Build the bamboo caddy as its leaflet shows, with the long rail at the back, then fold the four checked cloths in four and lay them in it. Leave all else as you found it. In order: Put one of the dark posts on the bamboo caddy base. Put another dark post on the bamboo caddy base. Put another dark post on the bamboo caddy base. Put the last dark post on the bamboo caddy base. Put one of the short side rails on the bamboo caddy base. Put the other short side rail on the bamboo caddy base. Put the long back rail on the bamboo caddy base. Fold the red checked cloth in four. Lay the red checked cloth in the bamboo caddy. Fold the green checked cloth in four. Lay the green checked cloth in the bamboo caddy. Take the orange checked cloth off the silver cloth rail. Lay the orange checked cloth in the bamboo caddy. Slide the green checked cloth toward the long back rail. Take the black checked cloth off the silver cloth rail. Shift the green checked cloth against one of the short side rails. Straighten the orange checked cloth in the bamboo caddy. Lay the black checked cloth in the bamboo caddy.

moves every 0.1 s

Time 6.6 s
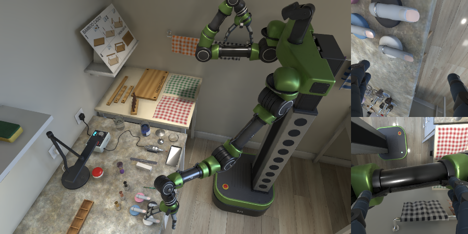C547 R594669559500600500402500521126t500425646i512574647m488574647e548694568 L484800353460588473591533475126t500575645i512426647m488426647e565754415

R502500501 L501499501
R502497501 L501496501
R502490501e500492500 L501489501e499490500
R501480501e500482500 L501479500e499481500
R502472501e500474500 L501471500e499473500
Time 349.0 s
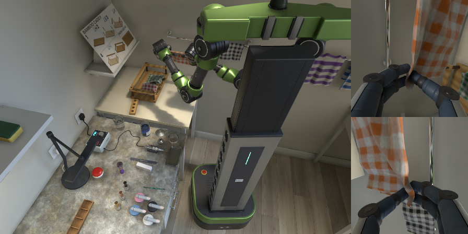C547 R541721603524531592508405530000t500491644i512509646m488508645e602707514 L492721615523531592492595471000t500507644i512493646m488494646e527724506

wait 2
R501500499 L501500499
R501506499e500506501 L501506499e499506501
R501515499e500515501 L501515499e499515501
R501525499e500524500 L501525499e499524501
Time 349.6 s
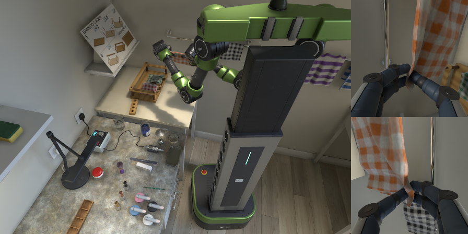C547 R541723603524531592508405530000t500491644i512509646m488508645e602709514 L492723615523531592492595471000t500507644i512493646m488494646e527725506

R501532499e500529500 L501531499e500529500
R501534499e501531500 L501533499e500530500
R502533499e501530500 L501532499e500530500
R502527498e500529500 L501527498e499529501
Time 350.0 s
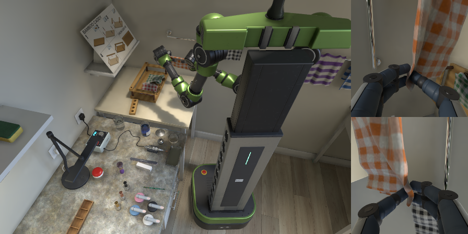C547 R541732603524531592508405530000t500491644i512509646m488508645e602718514 L492731616523531592492595471000t500507644i512493646m488494646e527735506

R502519498e499525501 L501519498e498525503
hold
L501503499
hold
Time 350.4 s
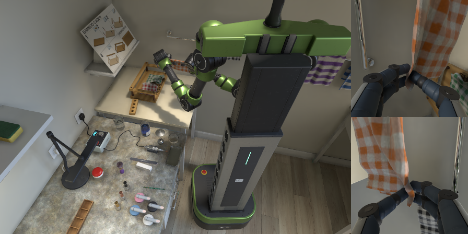C547 R541738603524531592508405530000t500491644i512509646m488508645e602724514 L492738615523531592492595471000t500507644i512493646m488494646e527741506

hold
hold
hold
R502504502499500501500 L502504502499500500500
R502509506497500501500 L503509506497500501500
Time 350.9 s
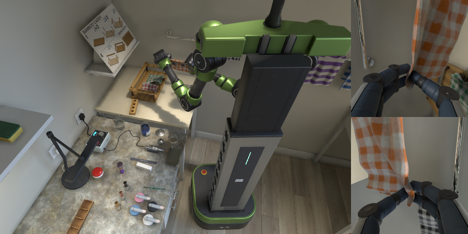C547 R541738603524531592508405530000t500491644i512509646m488508645e602724514 L492738615523531592492595470000t500507644i512493646m488494646e527741506

R504516511495500501500 L504516511495500501500
R504521515494500502500 L504521515493501502500
R505525517493500502500 L505525517492501502500
R506527518492500502500 L505526518492500502500
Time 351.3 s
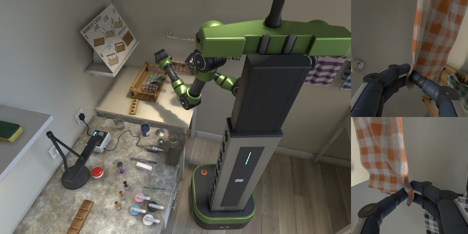C547 R542744607524537590510407535000t500491644i512509646m488508645e602723517 L493744620524537590491593465000t500507644i512493646m488494646e526740509

R506527518492499502500 L505527518492500502500
R506527518492499502500 L505526518492500502500
R505527518492499503500 L505527518492500502500
R506527517492500503500 L505527518492500502500
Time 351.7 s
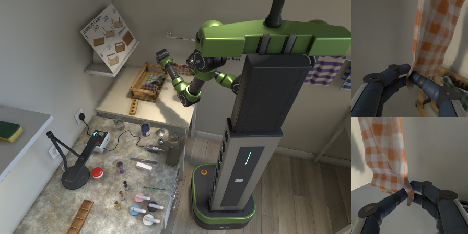C547 R543753613523545587511411543000t500491644i512509646m488508645e603722521 L494753626523545586489589457000t500507644i512493646m488494646e525738514

R505528516492500503500 L505527516492500502500
R505529515492500502500 L505528515492500502500
R505529513492500502500 L505529513492500502500
R505530512493500502500 L505530512493500503500
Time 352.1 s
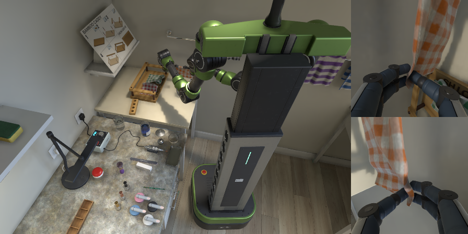C547 R544762618522552582513415551000t500491644i512509646m488508645e602719526 L495762631522552582487585449000t500507644i512493646m488494646e525736519

R505530511493500502500 L504530511493500503500
R503530509493500502500 L503530508493500502500
R502528500493500502500 L501528500493500502500
R499524489493500502500 L499524489493500502500
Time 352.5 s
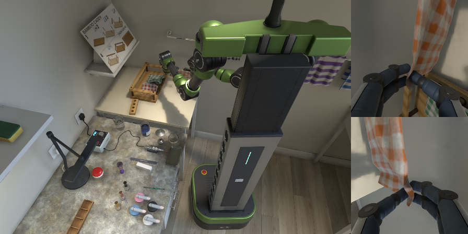C547 R545772621521559578515419557000t500491644i512509646m488508645e601715530 L496772634521559578485581443000t500507644i512493646m488494646e524735522

R496520478494499502500 L496520479494500502500
R495517472494499502500 L494517473494500502500
R494516470495500502500 L493516471495500501500
R494516470495500501500 L494516471496500501500
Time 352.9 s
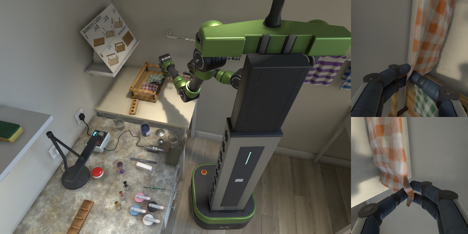C547 R544778614519564574516423562000t500491644i512509646m488508645e602717528 L494778627520564574484577438000t500507644i512493646m488494646e525736519

R494517471496500501500 L494517471496500501500
R494517471496500501500 L493517471496500501500
R494517471497500501500 L493517471
R494517471497500501500 L494517471497500501500
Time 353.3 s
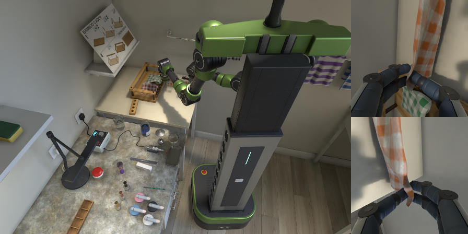C547 R541784605519567572517426565000t500491644i512509646m488508645e602719525 L492784618519567571483574435000t500507644i512493646m488494646e526738514

R494518470497500501500 L494517470497500501500
R494518471497500501500 L494517471497500501500
R494517471497500501500 L494517471497500501500
R494518471 L493518471497500501500
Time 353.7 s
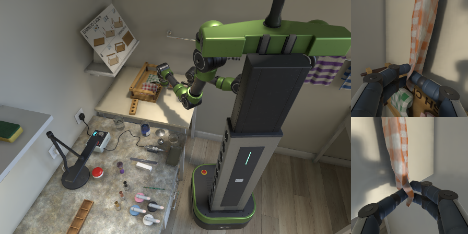C547 R539790596518570569518428567000t500491644i512509646m488508645e602721521 L490790609519570569482572433000t500507644i512493646m488494646e528740509

R494518471497500501500 L493518471
R494518471 L493517472498500501500
R494515473497500501500 L494516473498500501500
R495513475 L495513475498500501500
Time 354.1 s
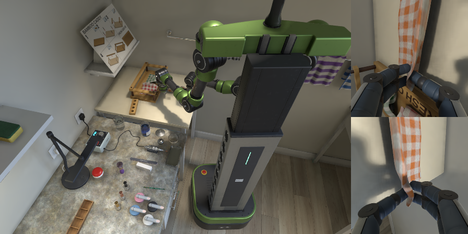C547 R537795588518572568518430569000t500491644i512509646m488508645e602723517 L487795601518571568482570431000t500507644i512493646m488494646e529742504

R496510479498500501500 L496510479498500501500
R497508483 L497507483498500501500
L498504490
R500502494
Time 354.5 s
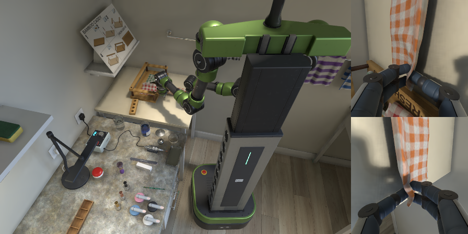C547 R535798583517573566519431570000t500491644i512509646m488508645e601723515 L486798596518573566481569430000t500507644i512493646m488494646e531743501

hold
L501500498
hold
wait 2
R501498498i500493497 L500497498
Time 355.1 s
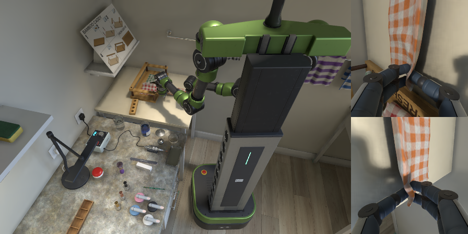C547 R535799582517573566519432571000t500491644i512509646m488508645e601724515 L486799595518573566481568429000t500507644i512493646m488494646e531743501

R500497497t500504498i500496498m500497498 L500496497t500496498i500505498m500504498
R500496495t500496500i500504500m500505500 L499495496t500506501i500495500m500494500
R500495494t500493502i500506501m500507501 L499494495t500507502i500494501m500493501
R500493493t500485502i500513501m500514502 L500493494t500516502i500485501m500484501
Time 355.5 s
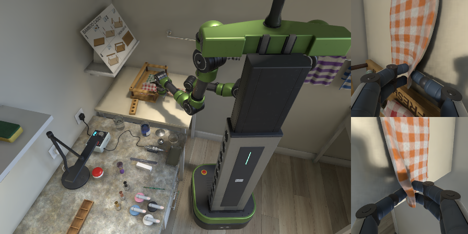C547 R535798581517573566519432571009t500487645i512513646m488513646e602724515 L485798594518573566481568429006t500513645i512489646m488489646e531743500

R500491492t500492501i500507501m500507501 L500491492500499500500t500506501i500494500m500494501
R501488489499500500500t500490500i500510500m500510500 L500488489t500510500i500489500m500489500
R503484486498500500500t500497500i500504500m500504500 L500483486498500500500t500503500i500496500m500496500
R506478483496500501500t500493500i500507500m500507500 L501477484497500501500t500508500i500491500m500491500
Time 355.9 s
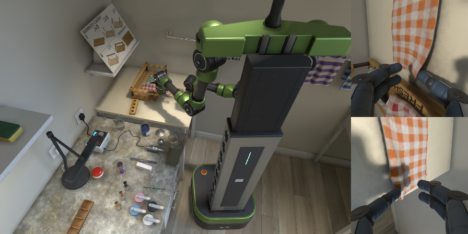C547 R535795578517574566519432571029t500476645i512522646m488522646e603726513 L485795591517573566482568429026t500522646i512479647m488479647e532743498

R511473481496500501500t500496500 L501473484495501501500t500503500i500496500m500496500
R519475484498500501500t500496500i500505500m500504500 L503476488495502503500t500505500i500495500m500495500
R529479489502500499500t500497500i500504500m500504500 L504481493495505505500i500497500m500497500
R543481493506500498500 L507485498495508508500t500503500i500497500m500497500
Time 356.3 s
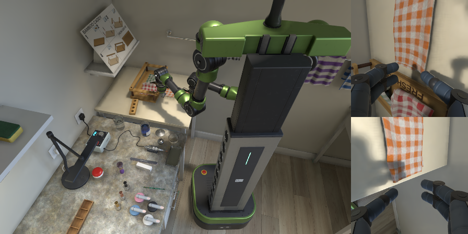C547 R539788573516575564519434573039t500472645i512528647m488527646e610731509 L485788587516577561479564426037t500528646i512474647m488473647e532744498

R555480495510500497500t500497500i500502500 L509485501495511510500t500502500i500498500m500498500
R562477496512500497500t500498500 L511485503494513511500i500498500
R565473498514500496500i500501500m500501500 L512485503494515512500t500501500m500499500
R562467503515501496500i500501500 L512488503494516511500t500501500m500499500
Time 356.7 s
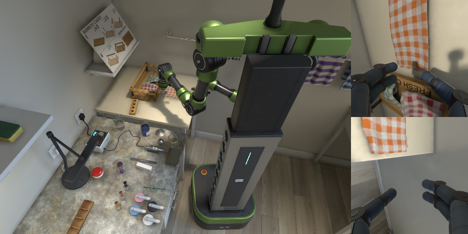C547 R559780572518566573516425564044t500469645i512529647m488529647e625739501 L489783588515583554460555426041t500530646i512471647m488472647e533743499

R558462508516501495500 L512492504494517510500t500501500i500499500m500499500
R554458512517501495500 L512496504495517508500
R552455515517501495500t500499500m500501500 L512499505495518508500
R551454516518500495500 L512500505495518507500
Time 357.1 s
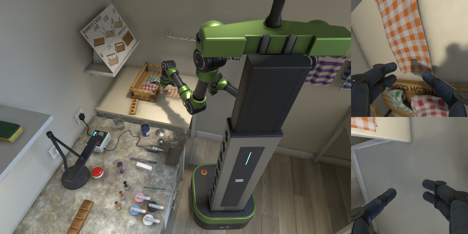C547 R576767577521552583513414550045t500469645i512530647m488530647e636743495 L492782589516587546442546433042t500530646i512471647m488471647e534743501

R550453517518500495500 L513500505495518507500t500501500i500499500m500499500
R550453517518500495500 L513500505495518507500
R550453518518501495500 L513500505495518507500t500501500m500499500
R550453518518501495500 L513501505495518506500
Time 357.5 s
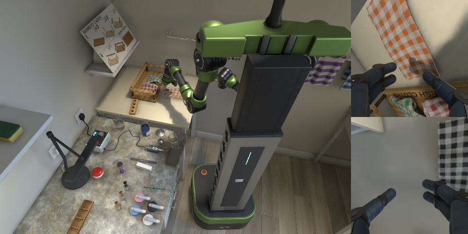C547 R591752583523535591509406533045t500468645i512530647m488530647e645745491 L496783591518591537427538443044t500531646i512470647m488470647e534743503

R549454517518501495500i500501500 L512501505495518506500
R546457516516500496500 L512501505495519506500
R542461514515500496500 L513501505495519507500t500501500i500499500m500499500
R535468512512500497500 L513501505495519507500
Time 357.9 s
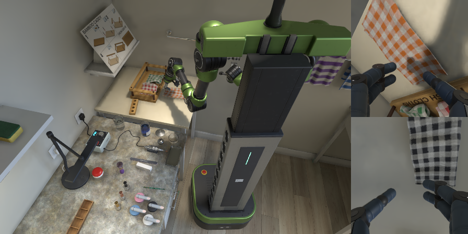C547 R605739588524518595504402517045t500468645i512531647m488530647e652745487 L500783592518594528415530457045t500532646i512470647m488470647e535742505

R527475508510501497500 L513501505495518507500m500499500
R517484505 L513501505495518506500
R509491502 L512501505495518506500
L512501505496518506500
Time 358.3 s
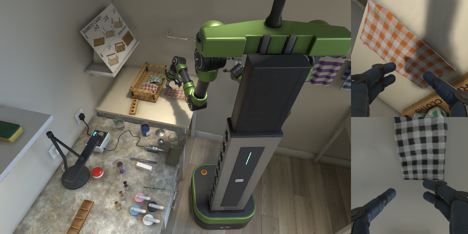C547 R610733590525511596502401511046t500468645i512531647m488530647e654745484 L503784594517597520406522473046t500532646i512469647m488469647e536742506

L512501505496518507500t500501500i500499500m500499500
L513501505495518507500
L513501505495518507500t500501500i500499500m500499500
L513501505495518506500i500499500m500499500
